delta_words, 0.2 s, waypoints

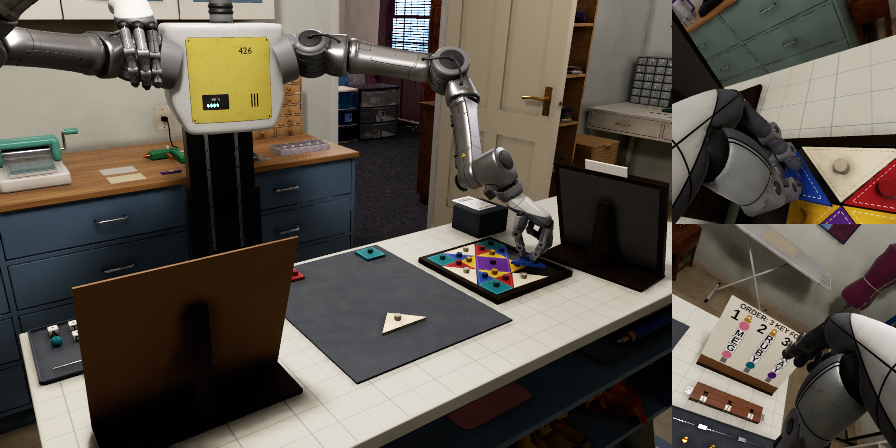R -336 105 1021, 0 100 0, 39 0 -92, 104, tips 9 -10 133, 25 112 135, 7 113 135, -11 113 131. L 474 542 1233, -1 100 0, -93 -1 37, 5, tips 16 -37 135, 26 -60 137, 6 -58 135, -11 -46 60. Base. Camera 1423, 0 35 94, 100 0 0

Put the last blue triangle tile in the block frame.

R right 0 L right 10 down 5 near 1 tipaway 0 close 5t499491497i498507498m500502499r500501501
